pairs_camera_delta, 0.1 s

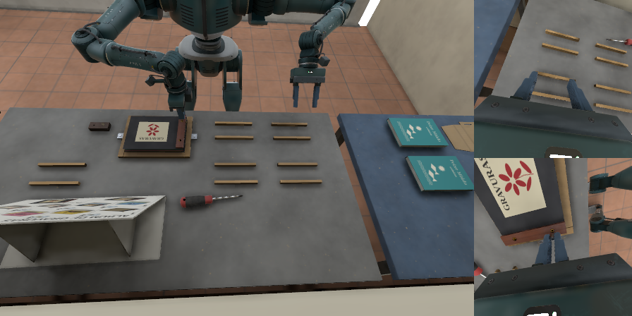R -202 -160 832, -7 52 85, -4 -86 51, 8. L 246 -194 822, -1 97 25, -100 1 -8, 60. Base. Camera 1583, 7 -52 -85

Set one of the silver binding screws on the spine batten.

R: position x=-4 y=+5 z=+5 rotation rx=+0.0 ry=+0.0 rz=+0.0 grip=-8 | L: position x=+0 y=+0 z=+0 | base forward=+0 left=+0 turn_left=+0.0
